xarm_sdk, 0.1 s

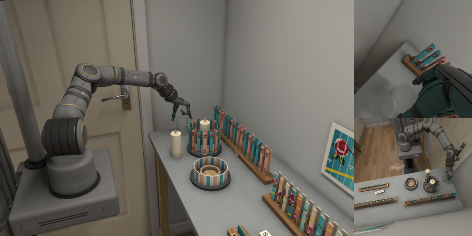R 523 353 84, -1 0 -100, 99 -11 0, 51, tips 12 -5 105, 13 80 106, 5 36 62. Base. Camera 155 -752 634, 27 86 -43, 95 -31 -2
arm.set_servo_cartesian([522.9, 353.2, 83.8, -179.7, 0.1, 84.0])
arm.set_gripper_position(533)
arm.move_thumb(12.3, -4.9, 104.9)
arm.move_index(12.9, 80.2, 106.4)
arm.move_middle(5.1, 36.4, 62.4)
base.move(0.0, 0.0, 0.0)

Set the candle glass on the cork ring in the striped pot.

arm.set_servo_cartesian([523.2, 353.7, 70.0, -179.8, 0.0, 84.0])
arm.move_thumb(12.4, -5.0, 105.0)
arm.move_index(12.9, 83.7, 105.2)
arm.move_middle(5.1, 36.6, 61.6)
base.move(-0.1, 0.1, 0.0)
